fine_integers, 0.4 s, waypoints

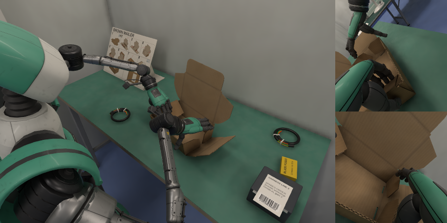R 529 -110 70, 20 -1 -98, 98 2 20, 96, tips 15 -31 112, 21 124 112, 4 125 113, -13 125 109, -29 121 88. L 506 96 53, 6 -5 -100, 4 100 -5, 42, tips 15 -21 125, 21 -78 126, 4 -77 125, -13 -71 122, -28 -74 109. Base. Camera 150 -533 668, 42 65 -63, 82 -57 -5
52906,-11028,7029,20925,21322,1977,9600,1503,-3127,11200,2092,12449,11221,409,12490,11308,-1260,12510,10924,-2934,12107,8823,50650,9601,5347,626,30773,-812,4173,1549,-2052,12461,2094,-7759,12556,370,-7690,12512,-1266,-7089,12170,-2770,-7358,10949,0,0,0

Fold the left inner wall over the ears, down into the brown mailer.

52760,-11307,6494,21464,21383,1364,9600,1494,-3145,11187,2084,12392,11234,414,12508,11302,-1252,12472,10942,-2931,12065,8878,50643,9597,5231,645,30776,-775,2675,1525,-2474,12367,2102,-7507,12505,396,-7622,12566,-1267,-7059,12166,-2764,-7341,10949,3,1,1
